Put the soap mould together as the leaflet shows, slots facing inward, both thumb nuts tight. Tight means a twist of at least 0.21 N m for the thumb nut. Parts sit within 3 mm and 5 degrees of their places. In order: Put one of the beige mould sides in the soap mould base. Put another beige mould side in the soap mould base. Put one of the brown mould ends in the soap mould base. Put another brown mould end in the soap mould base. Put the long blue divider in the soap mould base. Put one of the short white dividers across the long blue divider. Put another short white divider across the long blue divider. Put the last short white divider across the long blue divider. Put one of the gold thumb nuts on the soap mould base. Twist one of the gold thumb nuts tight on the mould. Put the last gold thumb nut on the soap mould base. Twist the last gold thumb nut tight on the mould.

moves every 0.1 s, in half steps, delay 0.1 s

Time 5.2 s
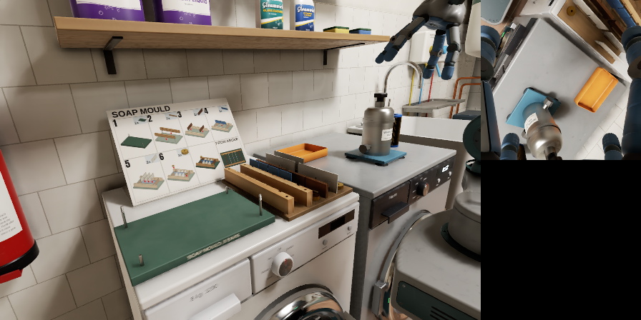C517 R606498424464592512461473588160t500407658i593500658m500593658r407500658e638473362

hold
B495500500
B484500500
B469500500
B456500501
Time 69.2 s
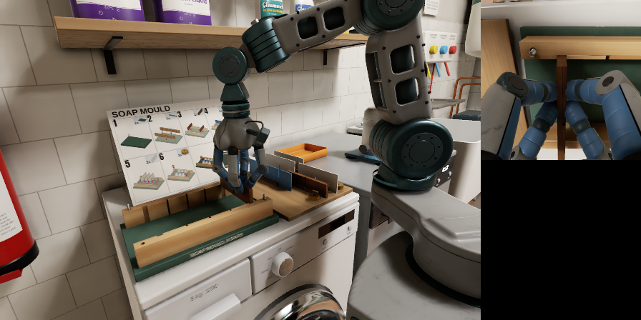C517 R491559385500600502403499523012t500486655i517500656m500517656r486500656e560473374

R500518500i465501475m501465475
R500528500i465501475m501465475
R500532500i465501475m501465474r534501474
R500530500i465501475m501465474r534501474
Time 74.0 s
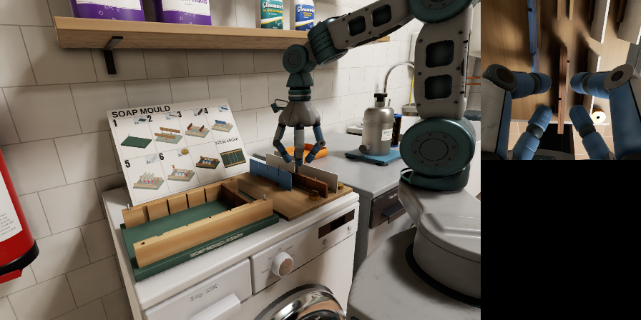C517 R533557421499600500598501482036t500472657i528500657m500528657r472500657e585471375

R500510500
hold
hold
hold
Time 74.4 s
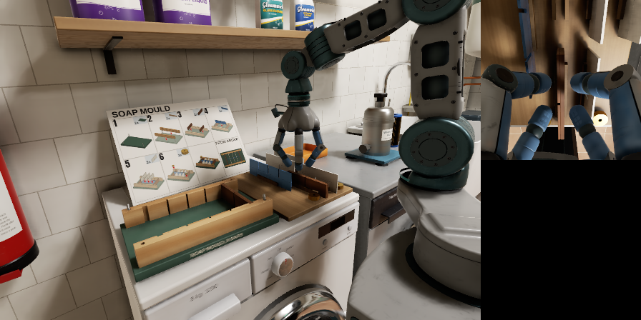C517 R533559422500600500598500480036t500472657i528500657m500528657r472500657e584471376

R502508500t500501500i497500499m500497499r504500499
R502518500t500507497i488500495m500488495r512500495
R502528500t500503499i495500498m500495498r505500498
R502534500t500508497i488500495m500488495r512500495
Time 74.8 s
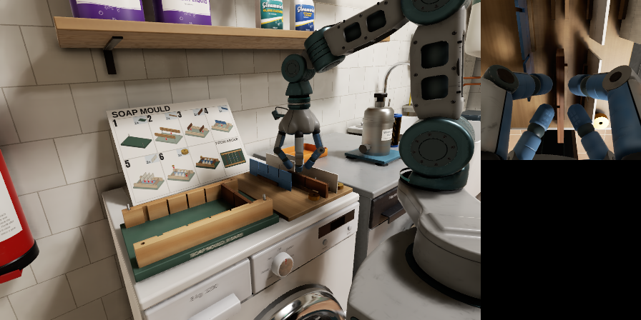C517 R533562422500600500598500480027t500476656i522500655m500522655r478500655e583471377

R502532502t500499501i502500501m500502501r499500501
R502526502500498500500t500504499i494500498m500493498r507500498
R500516500t500497501i504500502m500504502r496500502
R500510500t500501500i499500500m500499500r501500500
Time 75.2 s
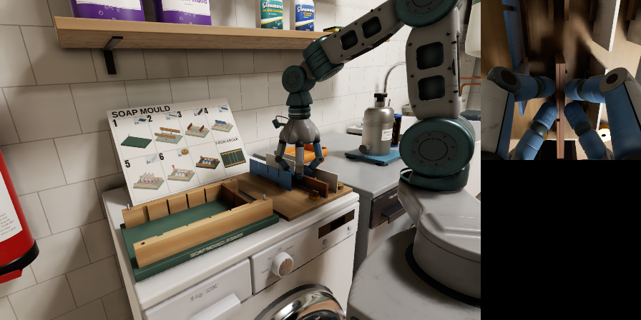C517 R533568422500600500598500481020t500479655i518500654m500518654r482500654e582472378

Rt500496502i508500504m500509504r492500504
Rt500497502i508500504m500509504r492500504
Rr491500504
Ri502500501m500502501r497500501
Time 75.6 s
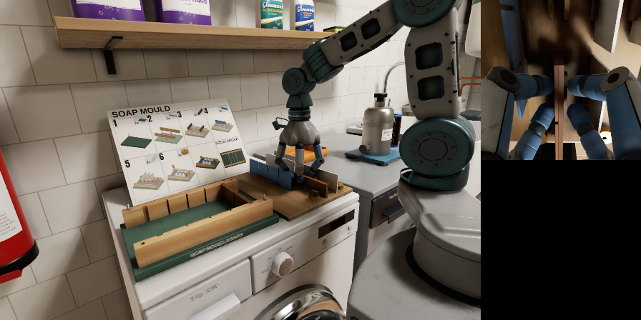C517 R533569422500600500598500481032t500475657i526500658m500526658r474500658e581472379

Rr501500499
Rt500505500i493500499m500493499r508500499
Rr507500499
Rt500505500m500494500r506500500
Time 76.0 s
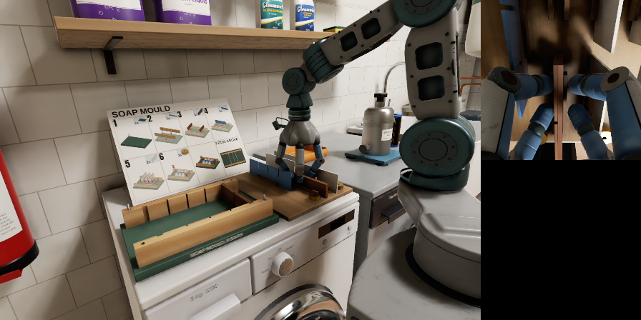C517 R533569422500600500598500481027t500477657i523500658m500524658r477500658e581472379

Rt500505500i495500500m500495500r506500500
Rt500505500i496500500m500495500r505500500
Rt500501500i501500500m500494500r501500500
Rt500505497i492500496m500491496r509500495
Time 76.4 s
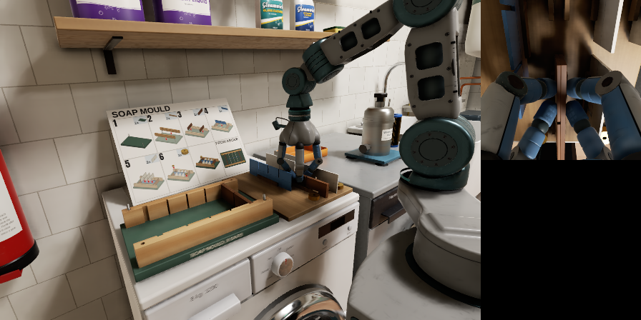C517 R533569422500600500598500481018t500482658i519500658m500519658r481500658e581472379

Rt500515491i476500486m500477486r524500485
Rt500524485i464500475m500465474r536500474
Rt500525484i464500473m500463472r538500472
R500498500i465500474r537500473
